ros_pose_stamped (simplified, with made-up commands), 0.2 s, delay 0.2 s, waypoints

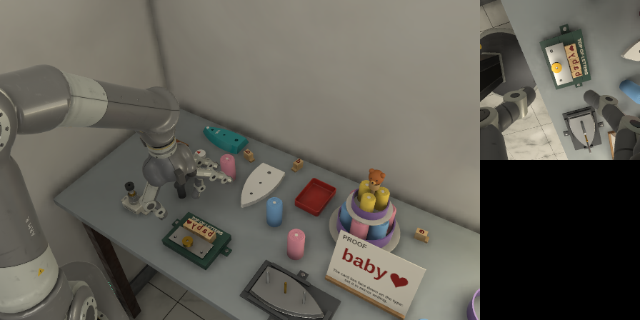R 390 183 204, 4 0 -100, 100 -1 4, 69, tips 0 -47 176, 30 125 157, 0 45 179, -30 124 157. Base. Camera 141 -470 996, 39 60 -70, 80 -59 -5
pose: {position: {x: 0.3901, y: 0.1831, z: 0.2039}, orientation: {x: 0.711, y: 0.703, z: 0.017, w: 0.014}}
gripper: {position: 0.0686}
thumb: {thumb_x: 0.0000, thumb_y: -0.0471, thumb_z: 0.1759}
index: {index_x: 0.0303, index_y: 0.1248, index_z: 0.1567}
middle: {middle_x: 0.0000, middle_y: 0.0448, middle_z: 0.1786}
ring: {ring_x: -0.0303, ring_y: 0.1243, ring_z: 0.1568}
base: {forward: 0.0000, left: 0.0000, turn_left: 0.000}

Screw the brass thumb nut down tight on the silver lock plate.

pose: {position: {x: 0.3900, y: 0.1835, z: 0.2154}, orientation: {x: 0.709, y: 0.705, z: 0.012, w: 0.011}}
gripper: {position: 0.0690}
thumb: {thumb_x: 0.0000, thumb_y: -0.0476, thumb_z: 0.1760}
index: {index_x: 0.0303, index_y: 0.1238, index_z: 0.1575}
middle: {middle_x: 0.0000, middle_y: 0.0453, middle_z: 0.1786}
ring: {ring_x: -0.0303, ring_y: 0.1240, ring_z: 0.1573}
base: {forward: -0.0001, left: 0.0000, turn_left: -0.001}
